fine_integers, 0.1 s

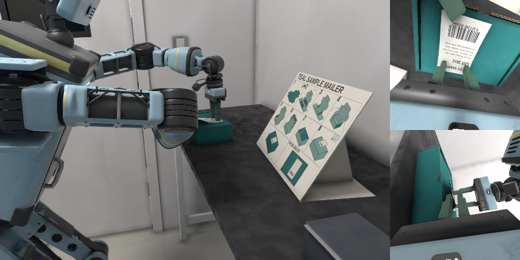R 524 211 924, 62 79 -5, 2 4 100, 13. L 618 245 914, 1 -1 -100, -10 99 -1, 40. Base. Camera 302 -916 1235, 18 94 -30, 98 -21 -5
52367,21059,92371,6411,18841,17945,1314,61761,24514,91379,-1600,31241,-172,4030,0,0,0

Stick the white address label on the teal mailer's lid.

52372,20959,92571,6409,18841,17953,1314,61737,24573,90808,-1579,31312,-207,4028,11,2,-2
